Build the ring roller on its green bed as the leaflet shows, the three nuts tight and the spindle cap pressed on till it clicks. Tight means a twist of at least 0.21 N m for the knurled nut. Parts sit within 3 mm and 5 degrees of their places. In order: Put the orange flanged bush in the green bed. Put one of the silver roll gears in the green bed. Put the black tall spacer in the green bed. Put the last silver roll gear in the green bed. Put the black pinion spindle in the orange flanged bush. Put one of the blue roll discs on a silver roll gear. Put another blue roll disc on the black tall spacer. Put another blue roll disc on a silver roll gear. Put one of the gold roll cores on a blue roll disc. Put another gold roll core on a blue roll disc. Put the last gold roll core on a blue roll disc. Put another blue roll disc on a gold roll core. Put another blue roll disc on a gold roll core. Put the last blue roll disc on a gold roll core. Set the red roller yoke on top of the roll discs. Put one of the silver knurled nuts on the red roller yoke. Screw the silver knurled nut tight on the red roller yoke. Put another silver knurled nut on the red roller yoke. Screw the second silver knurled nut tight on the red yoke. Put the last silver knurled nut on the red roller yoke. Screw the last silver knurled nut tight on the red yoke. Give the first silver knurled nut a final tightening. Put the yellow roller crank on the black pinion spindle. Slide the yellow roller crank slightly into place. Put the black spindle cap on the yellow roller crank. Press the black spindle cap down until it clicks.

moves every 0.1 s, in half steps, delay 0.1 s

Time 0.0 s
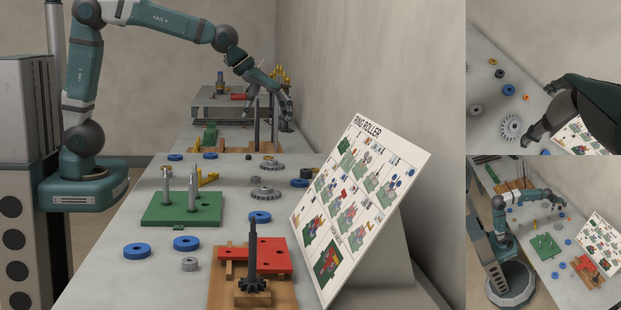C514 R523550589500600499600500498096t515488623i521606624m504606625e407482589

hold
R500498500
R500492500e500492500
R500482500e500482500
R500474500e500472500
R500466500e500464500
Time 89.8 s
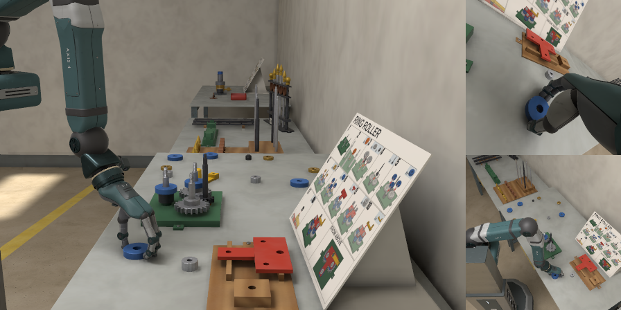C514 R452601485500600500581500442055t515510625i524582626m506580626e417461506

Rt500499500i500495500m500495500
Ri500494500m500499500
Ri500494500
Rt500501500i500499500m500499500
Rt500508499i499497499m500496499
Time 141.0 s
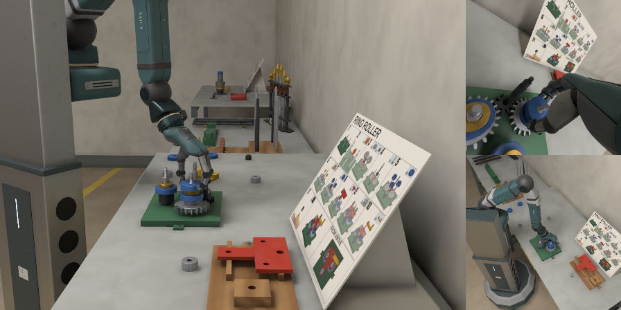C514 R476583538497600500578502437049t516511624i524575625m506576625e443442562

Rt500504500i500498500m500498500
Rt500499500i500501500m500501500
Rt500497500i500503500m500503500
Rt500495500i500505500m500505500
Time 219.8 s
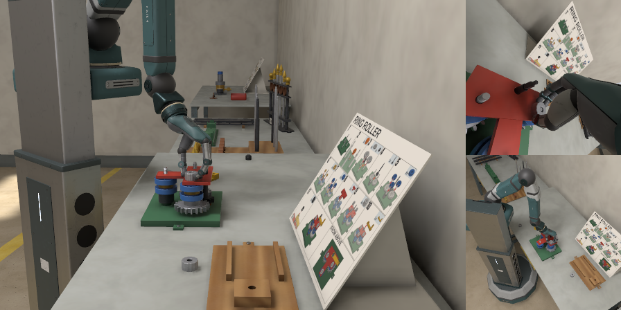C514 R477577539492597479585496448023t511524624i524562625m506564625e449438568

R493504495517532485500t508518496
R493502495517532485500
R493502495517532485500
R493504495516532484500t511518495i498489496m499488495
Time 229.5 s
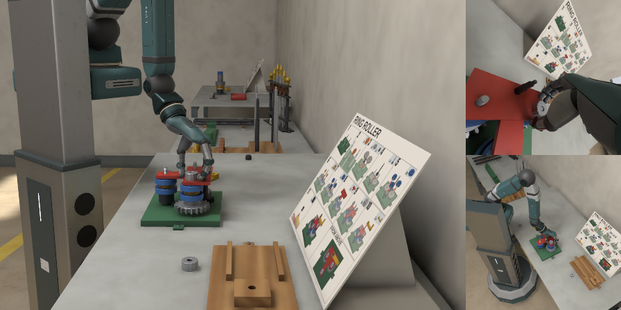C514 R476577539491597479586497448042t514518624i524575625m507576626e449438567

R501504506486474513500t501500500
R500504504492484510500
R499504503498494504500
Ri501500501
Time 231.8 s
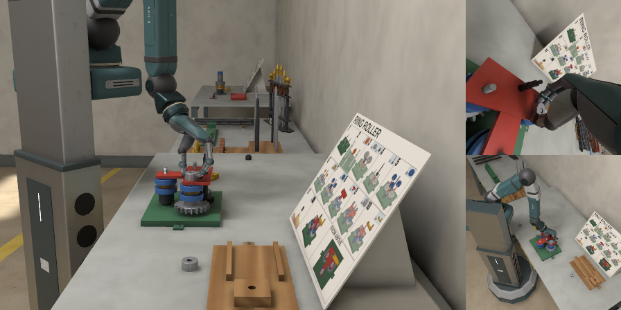C514 R477577540488595471592499460023t515524624i524561625m506563625e450438569

R493504495515526486500
R493504495517530485500
R493504495517532485500
R493504495519532484500
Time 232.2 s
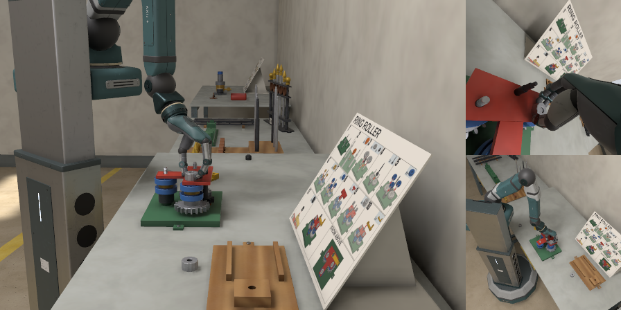C514 R477577540493598481584496446023t512524624i524561625m506564626e449438568

R493504495517532485500t508523494m500485494
R493504495517532485500
R491504496516532484500
R491504496516532484500t511522494m499484493
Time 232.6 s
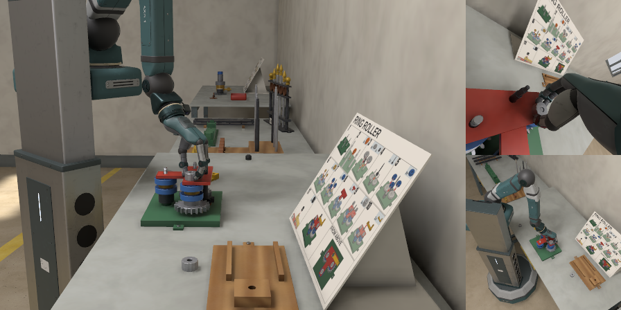C514 R477577539500600493570495429022t509525624i524560625m507564626e448438567

R492504498517532485500
R491504496517532485500t513522494i497489496
R491504496516532484500
R490504499514530485500t515522494
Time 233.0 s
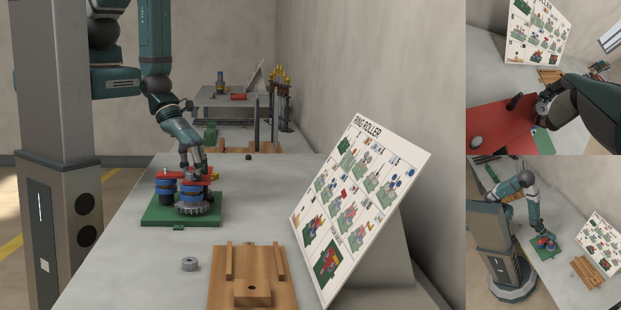C514 R476577539510599503554497416022t508525623i524560625m507565626e447438566

R490504499512524488500
R492504498508516493500t517523494m498483493
R493504500
hold
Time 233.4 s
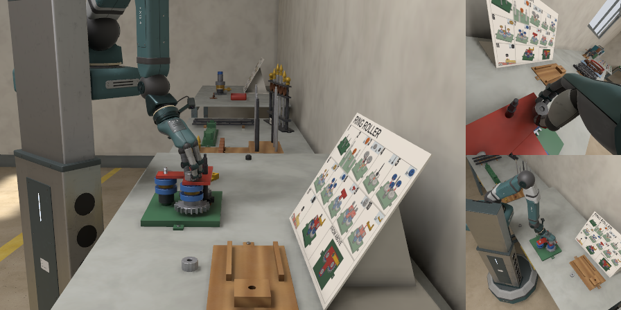C514 R476577539519598507542499409022t508525623i524560625m507565626e446439565

Rt518523493i497488495
Rt512518496i498491497m499487495
Rt505506499i499497499m500496499
Rt494499499i500501500m500501500
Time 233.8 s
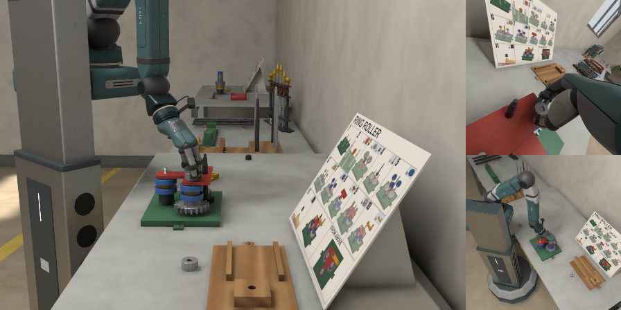C514 R477577539519598507542498409022t515525624i524560625m506564625e446439565

R491504501504504500500t493496499i500504500m500503500
Rt494495499i500505500m500505500
Rt499490500i501514499m500511500
Rt503495501i500515499m500512500
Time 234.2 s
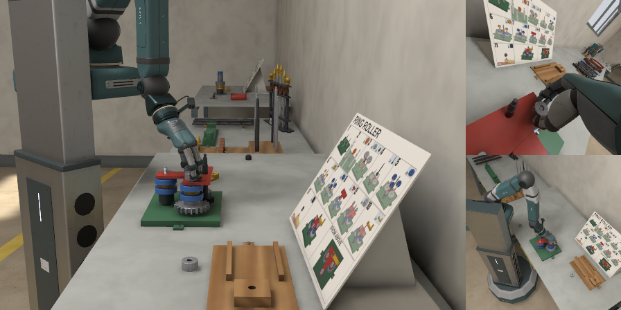C514 R476577539519598508541499409029t510522623i525565626m506567625e446439565

Rt505498501i499511500m500511501
Ri499503500m500502500
R500500500t505502500i499498500m500498500
R500500500498498501500i500497500m500497500
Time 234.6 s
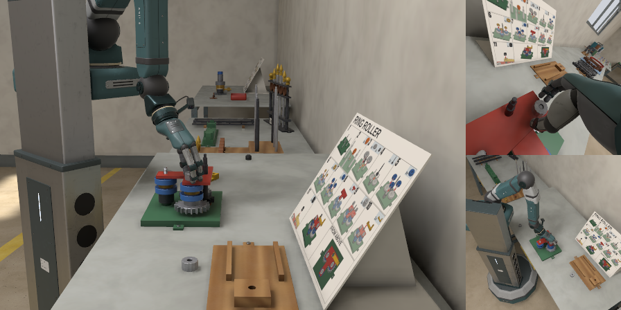C514 R475577539519598509540500408046t513517624i524578625m506579625e446439564

R503500501494490506500t502502500m500498500
R504500502490480511500t500501500
R504500502486474515500m500499500
R504500502484470516500
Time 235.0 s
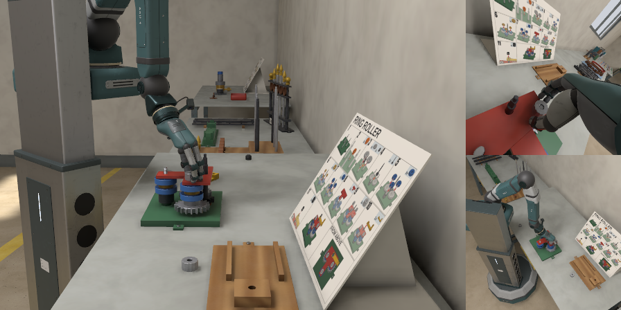C514 R476577539515599506546498411042t516519624i524575625m506576625e446439565

R504500502484468516500
R504502502484468516500t499499500
R503502505484468516500
R503502505483468515500t498499501
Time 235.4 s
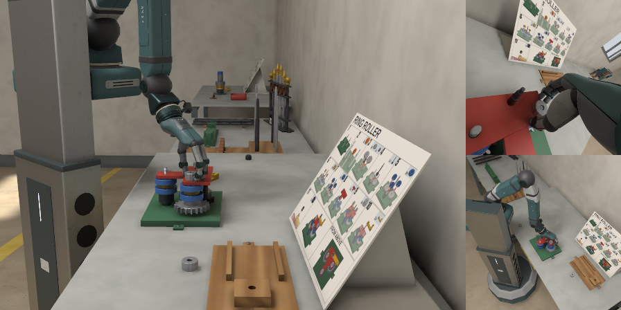C514 R476577539503600497565496424041t517519624i524575625m506575625e447438566

R502502503481468516500t497499501
R502504503481468516500
R502504503482468517500t497498500
R505502504484470516500t500499500
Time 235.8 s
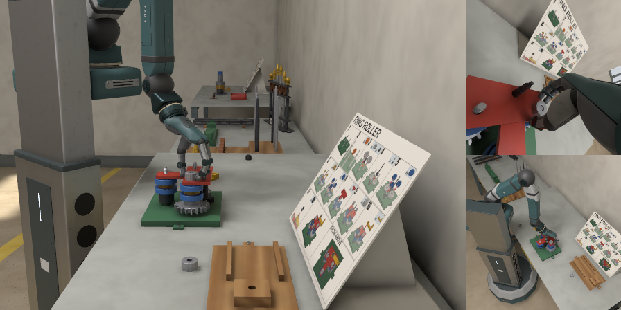C514 R476577539494599484581496441042t515518625i524575625m506575625e448438567

R503502505484472516500t501500499
R501504506486474513500t501501500
R500504504492484510500
Ri500501501
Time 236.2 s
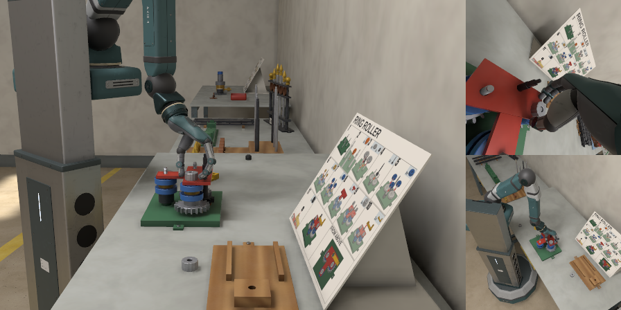C514 R476577539488595470592499461042t515518624i523575625m506575625e450438568

hold
hold
Rt500505500i501495500m500495500
hold
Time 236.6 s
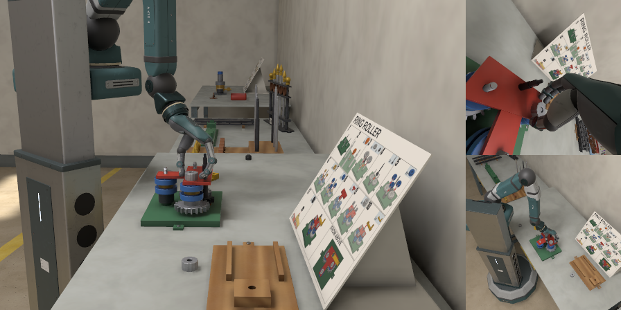C514 R477577540488594469592499462041t515519625i523575625m506575625e450438569

Rt500506500i501495500m500495500
Rt500501500i501495500m500495500
Ri501495500m500495500
Ri501494500m500495500
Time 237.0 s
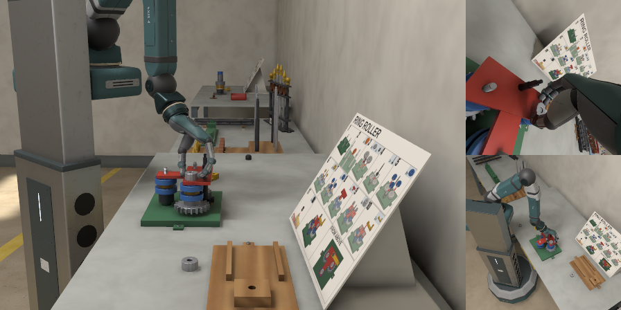C514 R477577539488594469592499462034t515522625i523573626m506569625e450438569

Ri501494500m500495500
Ri500493499m500495500
Ri500493499m500495500
Ri500493500m500500499
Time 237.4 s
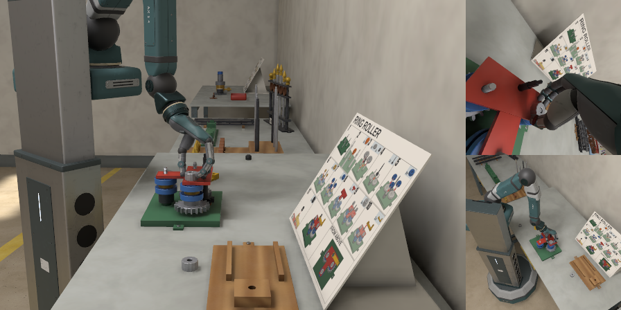C514 R477576539488594469592499462030t515521625i524569626m506564626e450438569

Rm500501499
Ri500495500
Ri500492499
Ri500492499
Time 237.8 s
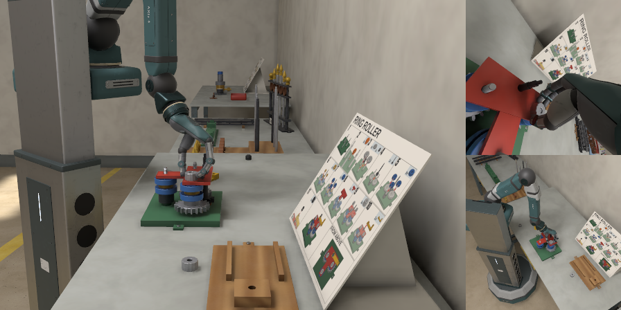C514 R477576539488594469592499462029t515521625i523565626m506565625e450438569

Ri500493499
Rt501512498i500495498m500497499
Rt502521495i499492497m500493498
Rt503528492i498488495m500490496
R496506500503504498500
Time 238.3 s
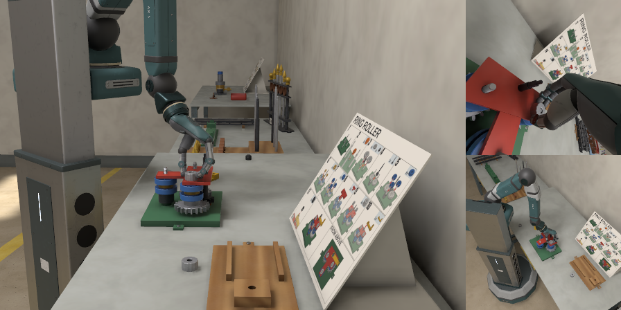C514 R477577539488594469592499462025t515522625i524562626m506564625e450438569

R495506499507512496500i498487496m499489496
R494506497511520491500
R495506496515524489500
R494506494516528488500
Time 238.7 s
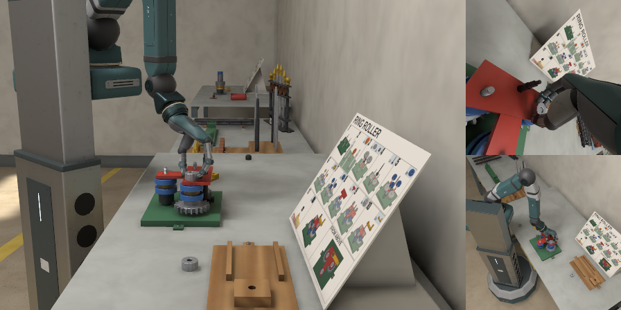C514 R477577540490596475589497454023t513524624i524561626m506564625e449438568

R493504495517530485500
R493504495517532485500
R493504495517532485500
R491504493517532485500t508524493m500487495
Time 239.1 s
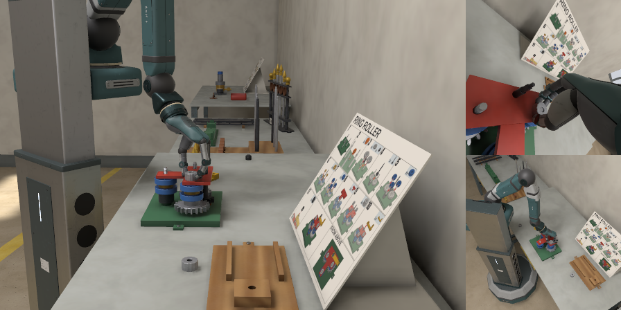C514 R477577540495599486579495439022t511525624i524561626m506565625e448438567

R491504493516532484500
R491504493516532484500
R491506496519532484500
R491506496519532484500t510523493i497487495
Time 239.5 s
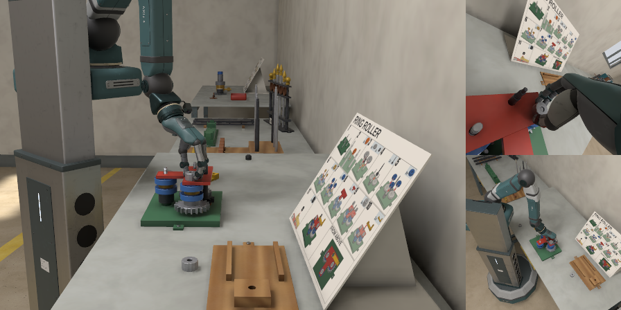C514 R477577539504600497565495424022t511525624i525561626m507565625e447438566

R491504496516532484500
R491504496514530485500
R489504497514526487500
R490504499511520491500t512523493m498485494
